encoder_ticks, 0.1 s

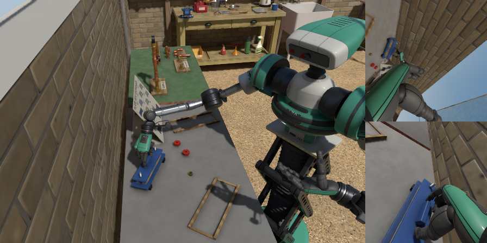R joints 42 39 -15 51 69 -69 -56, 575 -424 89, -1 0 -100, 81 59 -1, 44, tips 15 6 124, 15 87 126, 6 44 74, -10 41 65, -22 39 59. L joints -9 32 20 124 130 -55 92, 394 210 448, 8 -64 77, -62 57 54, 96, tips 15 12 123, 21 -106 124, 4 -106 125, -13 -107 122, -28 -104 102. Torso joints 383. Base. Camera 1022 481 1028, -48 -66 -58, -80 60 -2
2523,2496,1873,2626,2833,1267,1416,44,15,6,124,15,87,126,6,44,74,-10,41,65,-22,39,59,1947,2416,2274,3453,3530,1419,3097,96,15,12,123,21,-106,124,4,-106,125,-13,-107,122,-28,-104,102,383,0,0,2048

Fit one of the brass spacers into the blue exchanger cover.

2524,2498,1873,2632,2833,1263,1421,44,15,6,124,15,87,126,6,44,74,-10,40,65,-21,39,59,1947,2416,2274,3453,3530,1419,3097,96,15,12,123,21,-106,124,4,-106,125,-13,-107,122,-28,-104,102,383,0,0,2048
